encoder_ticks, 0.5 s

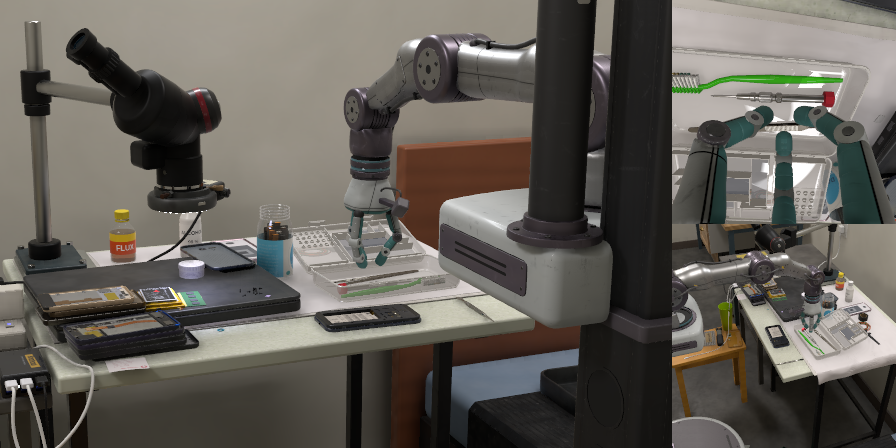R joints -6 82 37 61 -61, 573 53 53, 2 0 -100, 39 92 1, 20, tips 0 -17 123, 14 8 123, -14 8 123. Torso joints 619. Camera -927 733 501, 90 -37 -23, -38 -92 1
1982,2976,2466,2739,1349,20,0,-17,123,14,8,123,-14,8,123,619

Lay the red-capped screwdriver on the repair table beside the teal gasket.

1983,2979,2488,2713,1348,20,0,-17,123,15,8,123,-15,8,123,619
